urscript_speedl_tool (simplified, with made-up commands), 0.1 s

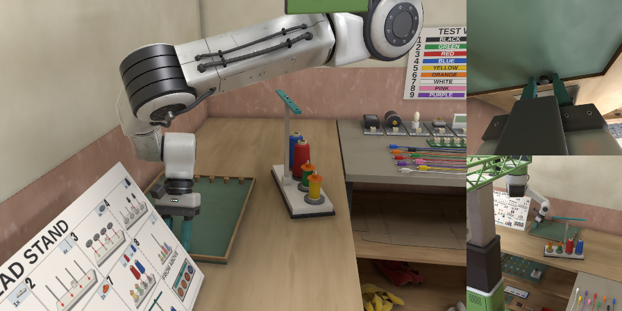R -155 524 747, -8 92 -38, 98 0 -21, 34. Base. Camera 548, -2 38 93, 100 4 0

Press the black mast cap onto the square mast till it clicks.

speedl(in_tool([0.000, 0.000, 0.000, 0.00, 0.00, 0.00]), a=5)
rq_move(255)
set_base([0.000, 0.000, 0.00])
